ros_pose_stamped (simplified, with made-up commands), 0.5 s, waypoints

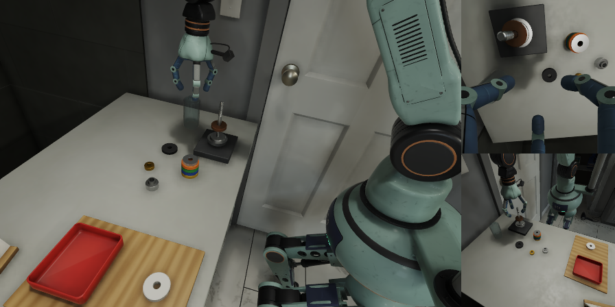R 501 -138 217, 1 1 -100, 59 81 1, 67, tips 0 -41 146, 36 20 146, -36 21 146. Base. Camera 282 487 521, 11 -78 -62, -96 -23 13
pose: {position: {x: 0.5012, y: -0.1382, z: 0.2169}, orientation: {x: 0.311, y: 0.950, z: 0.005, w: 0.003}}
gripper: {position: 0.0665}
thumb: {thumb_x: 0.0000, thumb_y: -0.0415, thumb_z: 0.1464}
index: {index_x: 0.0357, index_y: 0.0203, index_z: 0.1460}
middle: {middle_x: -0.0357, middle_y: 0.0206, middle_z: 0.1463}
base: {forward: 0.0000, left: 0.0000, turn_left: 0.000}

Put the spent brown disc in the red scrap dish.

pose: {position: {x: 0.4271, y: -0.1758, z: 0.1736}, orientation: {x: 0.311, y: 0.950, z: 0.004, w: 0.000}}
gripper: {position: 0.0664}
thumb: {thumb_x: 0.0000, thumb_y: -0.0413, thumb_z: 0.1464}
index: {index_x: 0.0359, index_y: 0.0204, index_z: 0.1460}
middle: {middle_x: -0.0359, middle_y: 0.0211, middle_z: 0.1463}
base: {forward: -0.0002, left: 0.0000, turn_left: 0.000}
